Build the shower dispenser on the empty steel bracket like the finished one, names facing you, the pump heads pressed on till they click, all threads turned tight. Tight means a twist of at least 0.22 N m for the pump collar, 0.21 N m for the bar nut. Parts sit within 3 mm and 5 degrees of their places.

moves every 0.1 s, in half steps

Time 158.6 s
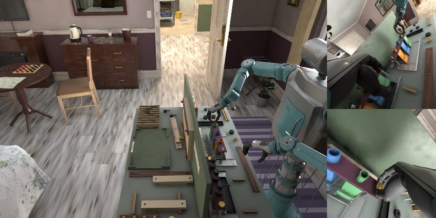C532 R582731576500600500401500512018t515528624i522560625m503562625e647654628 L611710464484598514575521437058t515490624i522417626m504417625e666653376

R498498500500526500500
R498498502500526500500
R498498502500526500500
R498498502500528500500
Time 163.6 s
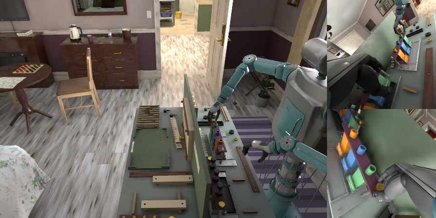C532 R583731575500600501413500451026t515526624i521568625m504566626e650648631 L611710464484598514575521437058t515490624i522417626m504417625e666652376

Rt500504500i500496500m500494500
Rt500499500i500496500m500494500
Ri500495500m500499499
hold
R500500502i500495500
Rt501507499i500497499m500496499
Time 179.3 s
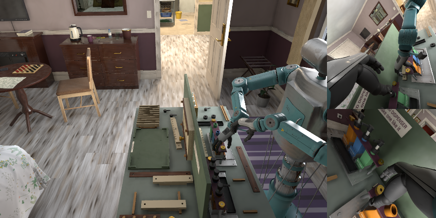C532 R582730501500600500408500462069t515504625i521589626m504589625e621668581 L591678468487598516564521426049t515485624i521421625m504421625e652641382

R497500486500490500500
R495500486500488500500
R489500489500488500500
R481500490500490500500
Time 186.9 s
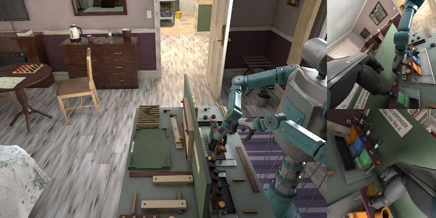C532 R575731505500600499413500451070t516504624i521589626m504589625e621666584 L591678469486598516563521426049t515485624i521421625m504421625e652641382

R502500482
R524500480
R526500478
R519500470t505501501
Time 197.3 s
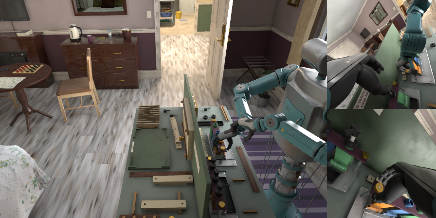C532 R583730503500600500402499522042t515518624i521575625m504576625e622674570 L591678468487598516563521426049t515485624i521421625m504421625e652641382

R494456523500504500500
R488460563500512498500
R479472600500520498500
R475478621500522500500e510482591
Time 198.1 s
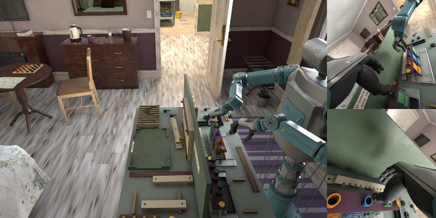C532 R574718545500600499412500547042t515518624i521575625m504576625e626666599 L591678468487598516563521426049t515485624i521421625m504421625e652641382

R475480623502524500500
R475480623502522500500
R475478623500522500500
R475480625500524500500e535476553
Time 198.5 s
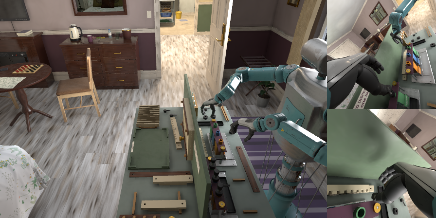C532 R569714572500600499421500562042t515518624i521575625m504576625e634662613 L591678468487598516563521426049t515485624i521421625m504421625e652641382

R475480625500524500500e532474545
R475480623500524500500e530474539
R475480623500524500500
R475480625502522500500
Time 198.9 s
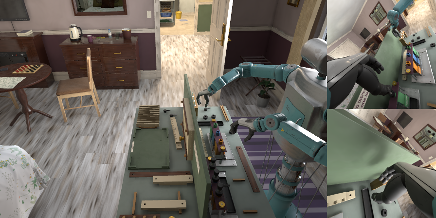C532 R564709599500600499433501575042t515518624i521575625m504576625e640656622 L591679468487598516564521426049t515485624i521421625m504421625e652641382

R473478623502522500500
R475478623500524500500
R475484617500522500500
R473504595502516502500
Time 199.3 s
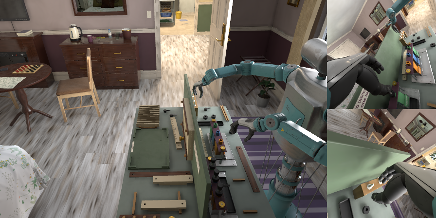C532 R558706624500600499446501584042t515518624i521575625m504576625e642654624 L591678468486598516564521426049t515485624i521421625m504421625e652641382

R472524563502512502500
R479532530
R487530509
R496520500
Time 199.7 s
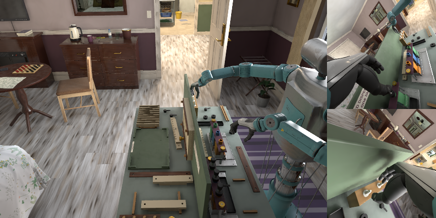C532 R554712630500600500449500586042t515518624i521575625m504576625e640656622 L591678468487598516564521426049t515485624i521421625m504421625e652641382

R500512498
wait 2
R500500500
hold
Rt500502500i500498500m500497500
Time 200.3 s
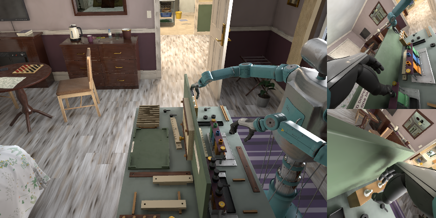C532 R554713630500600500449500586042t515518624i521575625m504576625e640657621 L591678468487598516563521426049t515485624i521421625m504421625e652641382

Rt500504500i500496500m500495500
Ri500496500
Rt500504500i500496500m500495500
Rt500503500i500496500m500496500
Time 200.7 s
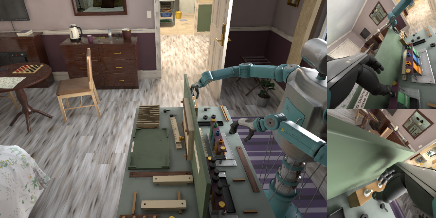C532 R554713630500600500449500586033t515522624i521570625m504570625e640657621 L591678468487598516563521426049t515485624i521421625m504421625e652641382

Rt500503500
Rt500503500
Rt499500500
Rt500502500i500498500m500499500
Rt500499500i500501500m499500500
Rt500503500i500498500m500499500
Rt500501500i501500500m499500500
R500504500t500502500i500499500m500499500
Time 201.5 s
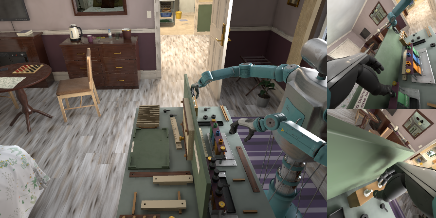C532 R554713630500600500449500586026t515526624i521567625m504567625e640657621 L591678468487598516564521426049t515485624i521421625m504421625e652641382

R500524500t500503500i500498500e496502496
R500546500t500501500i500501500m501500500
R498558500i500501500m500501500
R500560500t500499500m500501500
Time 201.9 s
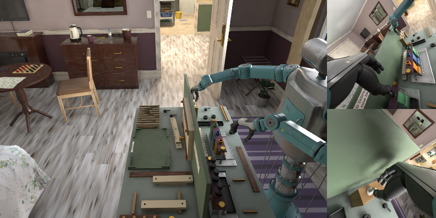C532 R554721630500600500449500586025t515527624i521567625m504567625e639659620 L591678468487598516563521426049t515485624i521421625m504421625e652641382

R500546500
R500528500
R500516498
R500508500500500498500
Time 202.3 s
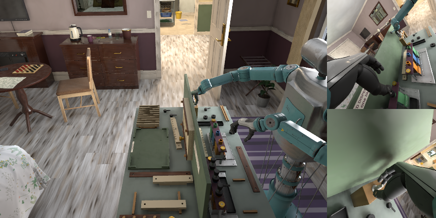C532 R554728630500600500449500586026t515527624i521567625m504567625e638663618 L591678468487598516564521426049t515485624i521421625m504421625e652641382

R500504500
hold
R500500500
hold
Rt500502500i500498500m500497500
Rt500504500i500496500m500495500
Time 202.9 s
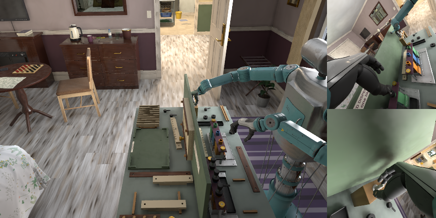C532 R554729630501600500449501586026t515527624i521567625m504567625e638663617 L591678468487598516563521426049t515485624i521421625m504421625e652641382

hold
Rt500503500i500496500m500495500
Rt500503500i500496500m500495500
Rt500503500i500496500m500495500
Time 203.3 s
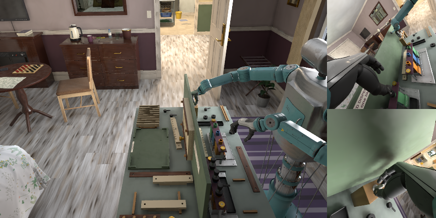C532 R554728630501600500449501586016t516531624i521562625m504561625e638663617 L591678468487598516563521426049t515485624i521421625m504421625e652641382

Rt500503500i500496500m500495500
Rt500503500i500495500m500495500
Rt499503500i500495500m500495500
Rt499504500i500495500m500495500
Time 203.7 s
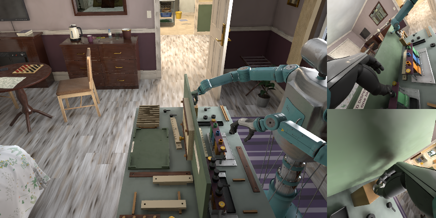C532 R554728630501600500449501586007t516534624i521557625m504555625e638663618 L591678468487598516563521426049t515485624i521421625m504421625e652641382

Rt500499500i500495500m500496500
Rt500503499i500498499m500499499
R500496500t501504499
R500472500t501507499i500498499m500499499
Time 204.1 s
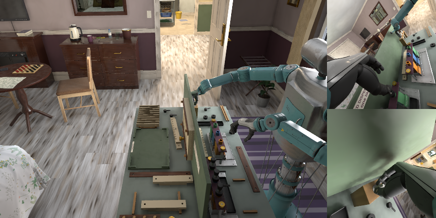C532 R554728630501600500449501586005t515534624i521555625m504553625e638663618 L591678468487598516563521426049t515485624i521421625m504421625e652641382

R500442500
R500408500t500505499
R500386500e506450520
R500374500e501444516
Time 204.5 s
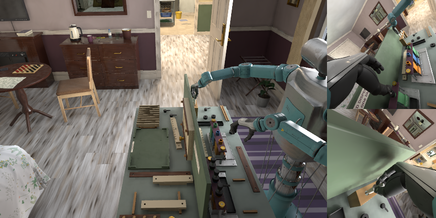C532 R554710630500600500449500586004t516535625i521556626m504553626e639655621 L591678468487598516563521426049t515485624i521421625m504421625e652641382

R501376494500498500500
R513400469500490500500
R525430439500478500500
R532464409500468500500
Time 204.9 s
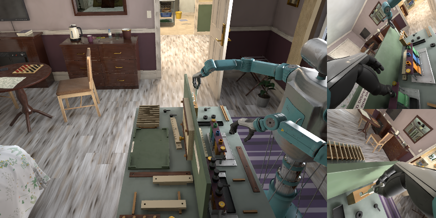C532 R557689624500600500443500582004t515535625i521556626m504553626e642648625 L591678468487598516563521426049t515485624i521421625m504421625e652641382

R532486387500462498500
R531498375500458498500e502500502
R528498373500458498500e493498495
R530498373498458498500e487500489
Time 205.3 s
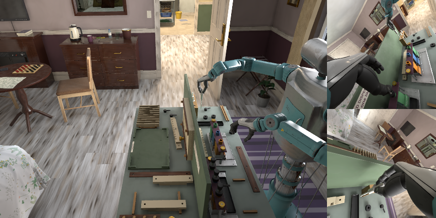C532 R564687599500600501421500562004t515535625i521556626m504553626e643647626 L591678468487598516564521426049t515485624i521421625m504421625e652641382

R530498373498458498500e480502484
R529498375498458500500e476504478
R529496375500458500500e469504471
R531496375500458498500e467502467
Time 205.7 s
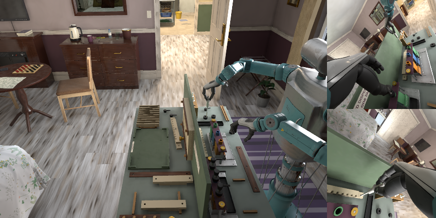C532 R570686572500600501406500535004t515535625i521556626m504553626e637648621 L591678468487598516563521426049t515485624i521421625m504421625e652641382

R531498375498458498500e462504457
R529496375498458500500e462500455
R531498375500458500500
R531496375500458498500
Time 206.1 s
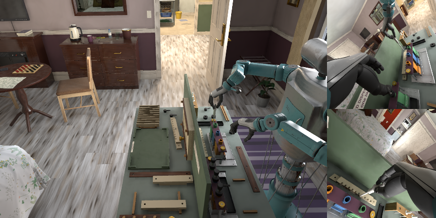C532 R576685545500600501400500504004t515535625i521556626m504553626e629648611 L591679468487598516564521426049t515485624i521421625m504421625e652641382

R529496379498460498500
R526496391498464500500
R522500412500470500500
R513510445500480500500
